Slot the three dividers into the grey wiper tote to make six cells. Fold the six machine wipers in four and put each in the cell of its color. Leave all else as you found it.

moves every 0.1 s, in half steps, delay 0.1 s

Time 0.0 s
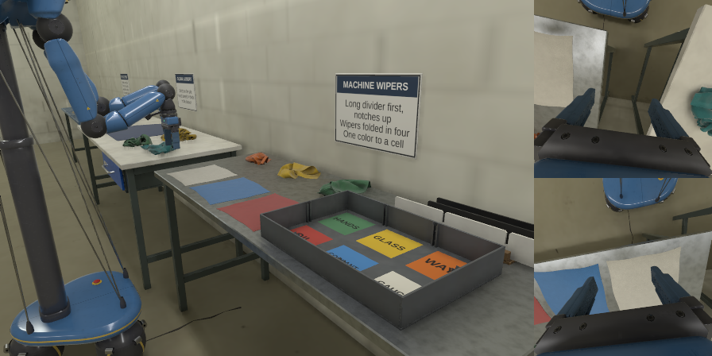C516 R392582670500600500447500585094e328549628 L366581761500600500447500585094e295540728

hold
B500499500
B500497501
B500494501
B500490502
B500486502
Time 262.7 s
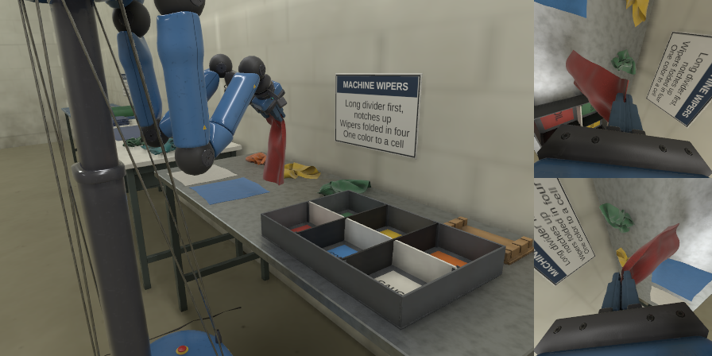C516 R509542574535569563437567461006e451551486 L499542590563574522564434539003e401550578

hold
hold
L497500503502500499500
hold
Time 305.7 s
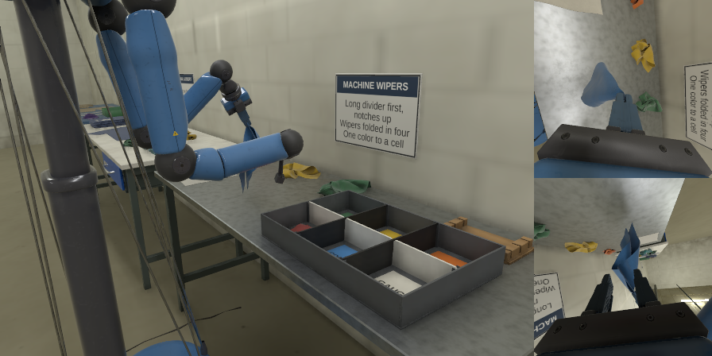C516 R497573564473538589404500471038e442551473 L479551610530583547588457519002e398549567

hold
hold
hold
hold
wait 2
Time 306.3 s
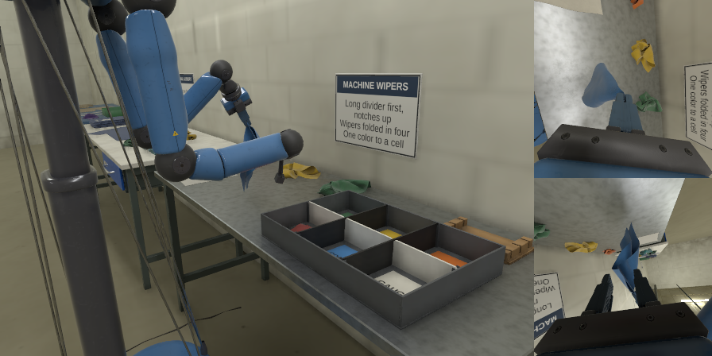C516 R497573564473538589404500471038e442551473 L479551610530583547588457519002e398549567

hold
hold
R498498507503500497510
R497498515508500494500
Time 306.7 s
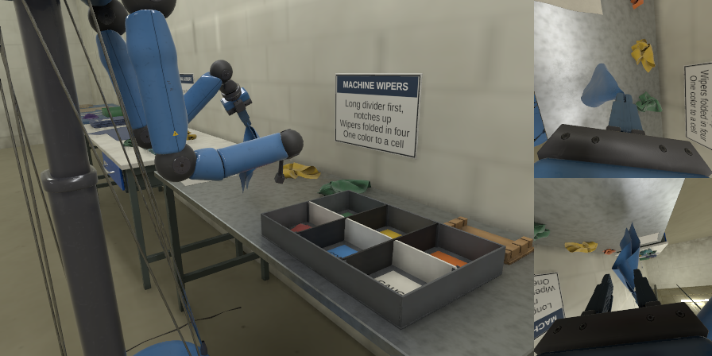C516 R497573564474537589404500471038e442551473 L479551610530583547588457519002e398549567

R496498521510500490500
R496496529513500487500
R495494538516500482500
R494494543519502479500
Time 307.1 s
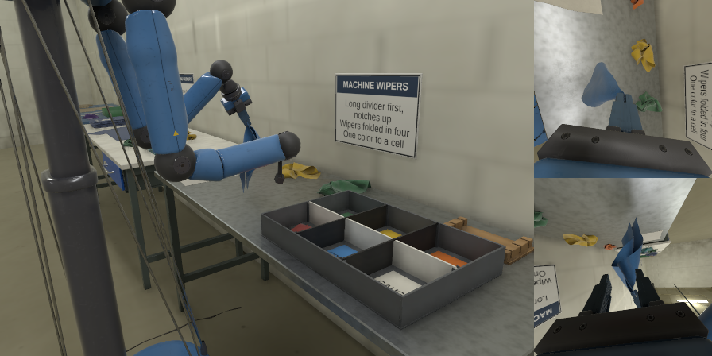C516 R496573569476533591405509472048e442551473 L479551610530583547588457519002e398549567

R494494546519502479500
R493496545519500479500
R493496545519500479500
R493496545516500482500
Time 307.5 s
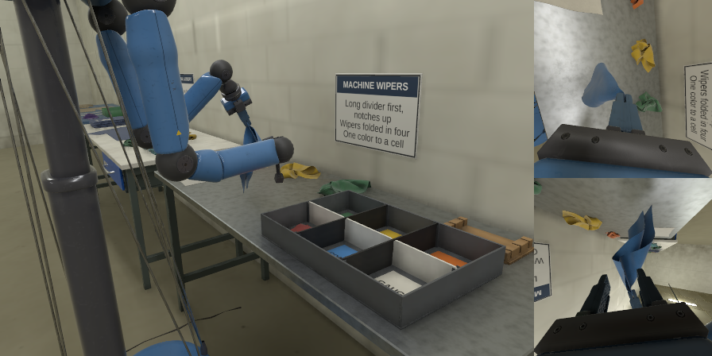C516 R494572580481521596408530475048e443551475 L479551610530583547588457519002e398549567

R493500545510500490500
R493504545
R493504539
R494504531
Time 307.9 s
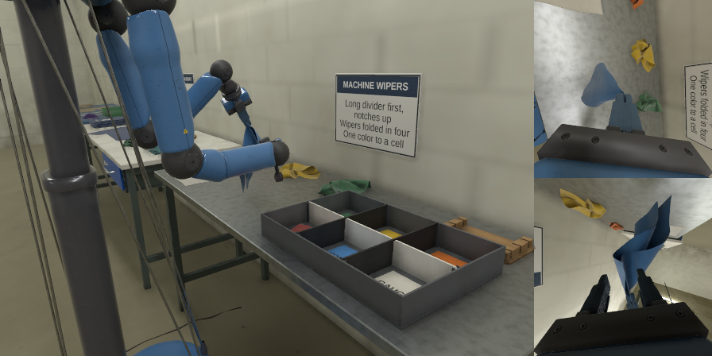C516 R493572590482516597410538477048e447550479 L479551610530583547588457519002e398549567

R496502524
R495502517
hold
hold
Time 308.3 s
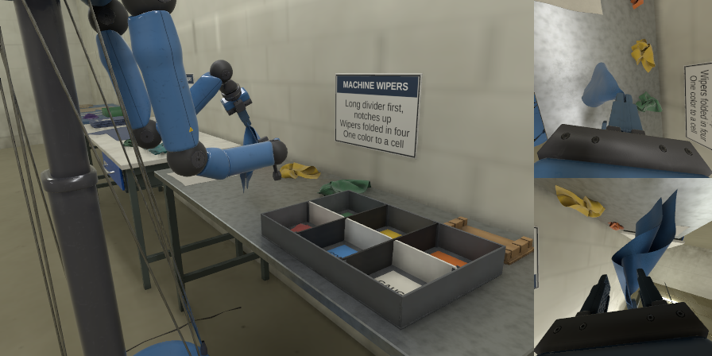C516 R492573595482517597410538477048e448550481 L479551610530583547588457519002e398549567

hold
R499500506
R499502514
R496504521
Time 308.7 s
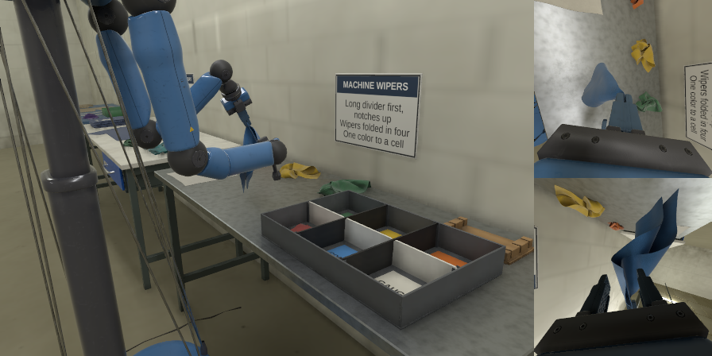C516 R492573596482517597410538477048e449550481 L479551610530583547588457519002e398549567

R496504524
R496504527
R496504527
R496504521
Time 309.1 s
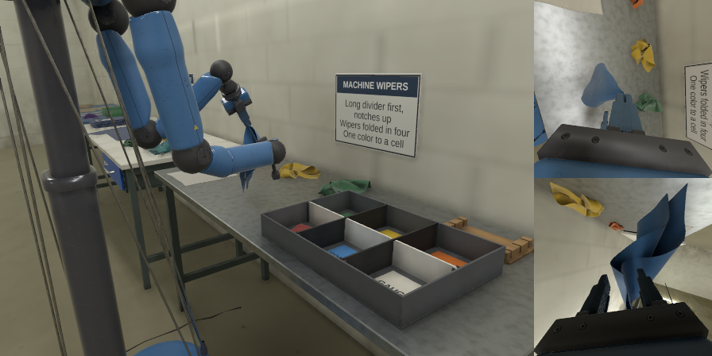C516 R491574602482516597410538477048e451549485 L479551610530583547588457519002e398549567

R496504514
R498500507
hold
hold
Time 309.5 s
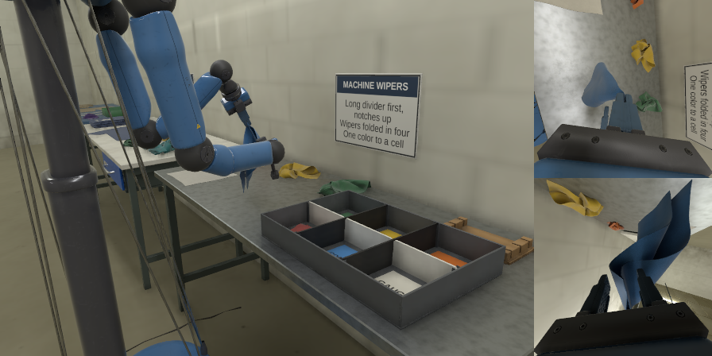C516 R490574604482517597410538477048e451549486 L479551610530583547588457519002e398549567

R499500498499500498460
R500500500499500498460
R500498500500500500460
R500498500
R500500500500500500460
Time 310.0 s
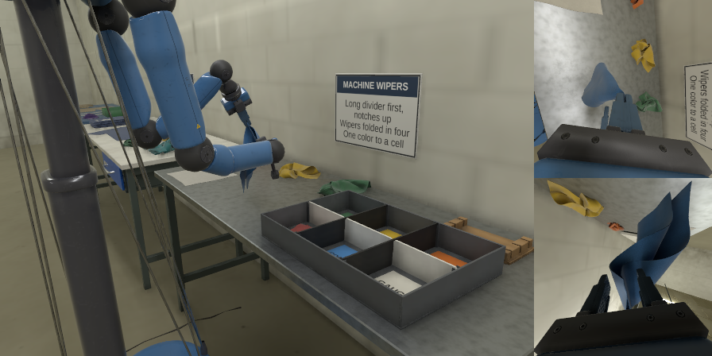C516 R490574604482517597410538477034e451549486 L479551610530583547588457519002e398549567

hold
hold
hold
hold
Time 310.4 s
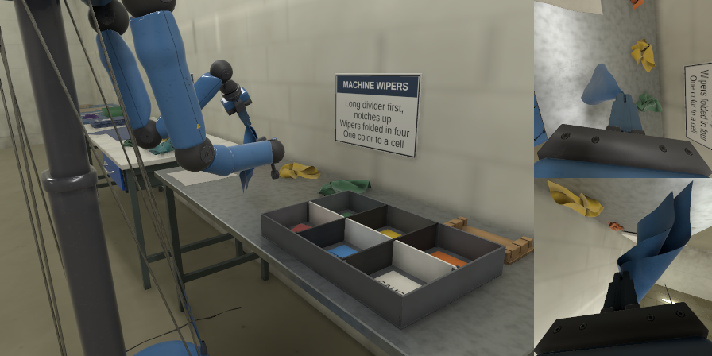C516 R490574604482517597410538477003e451549486 L479551610530583547588457519002e398549567

hold
hold
hold
hold
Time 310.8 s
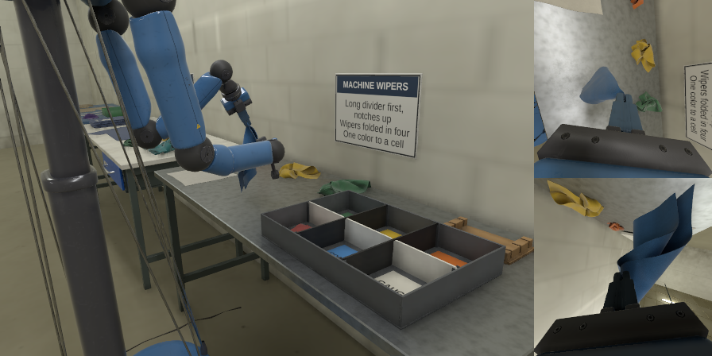C516 R490574604482517597410538477003e451549486 L479551610530583547588457519002e398549567

hold
hold
hold
hold
